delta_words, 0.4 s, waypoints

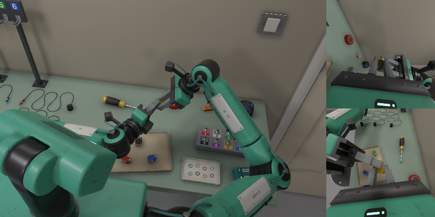R 25 744 704, -62 78 10, 3 -11 99, 23. L 4 748 701, 54 3 84, 22 -97 -11, 17. Camera 961, 3 74 67, 100 -4 0

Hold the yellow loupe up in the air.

R down 1 away 1 tipaway 0 open 14 L left 1 up 2 near 1 tipaway 0 close 17
